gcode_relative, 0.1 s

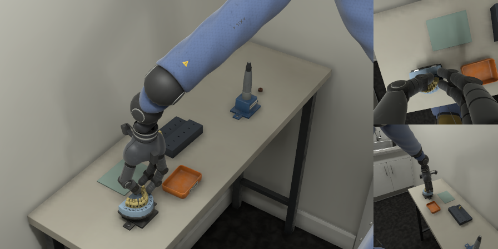R 703 165 84, 12 3 -99, -6 -100 -4, 7, tips 0 -15 177, 15 12 177, -15 15 178. Base. Camera -181 795 1126, 59 -52 -62, -67 -75 0

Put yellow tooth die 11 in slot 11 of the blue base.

G91 G1 X0.0 Y0.0 Z0.0 A0.0 B0.0 C0.0 S9.0
M100 (thumb) 0.0 -1.6 0.0
M100 (index) 0.0 1.5 0.0
M100 (middle) 0.0 1.7 0.1
